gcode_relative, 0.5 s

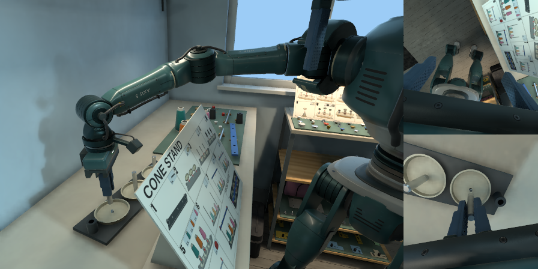R 578 -406 915, 0 -1 -100, 50 86 -1, 12. L 352 -9 1257, 0 0 -100, 0 -100 0, 110. Base. Camera 667 113 1295, -53 -73 -42, -82 58 3

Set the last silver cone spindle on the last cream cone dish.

T1 G91 G1 X-1.1 Y-0.3 Z-8.1 A0.1 B-0.4 C8.5 S0.0
